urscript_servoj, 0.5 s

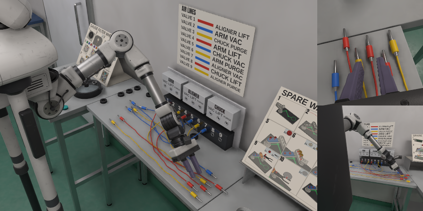R joints 4 118 133 109 120 -2 -48, 571 -463 54, -7 -70 -71, -100 10 0, 23. Torso joints 688. Camera -101 -963 917, 57 60 -55, 72 -69 -1
servoj([0.0639, 2.0521, 2.3202, 1.9087, 2.0896, -0.0330, -0.8377])
rq_move(203)
set_torso([0.688])

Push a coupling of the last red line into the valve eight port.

servoj([0.1847, 2.0032, 2.3630, 1.8029, 2.0539, -0.0320, -0.8486])
rq_move(219)
